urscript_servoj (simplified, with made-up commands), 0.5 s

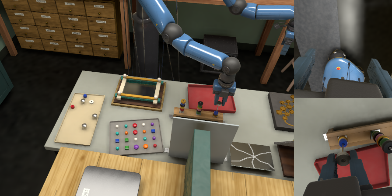R joints -14 43 52 -1 -95 55, 665 -81 158, 0 0 -100, -65 -76 0, 25. L joints 35 36 66 1 -102 0, 547 528 170, 0 0 -100, 57 -82 0, 94. Torso joints 826. Base. Camera 1187 -816 1078, -58 36 -73, 53 85 0
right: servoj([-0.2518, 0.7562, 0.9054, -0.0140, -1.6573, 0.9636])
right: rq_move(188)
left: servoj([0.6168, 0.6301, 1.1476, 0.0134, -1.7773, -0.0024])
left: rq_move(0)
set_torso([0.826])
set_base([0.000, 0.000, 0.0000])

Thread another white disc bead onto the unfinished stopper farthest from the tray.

right: servoj([-0.2508, 0.7747, 0.7479, -0.0143, -1.5190, 0.9645])
right: rq_move(210)
left: servoj([0.6167, 0.6309, 1.1459, 0.0133, -1.7766, -0.0022])
set_base([0.000, 0.000, 0.0002])
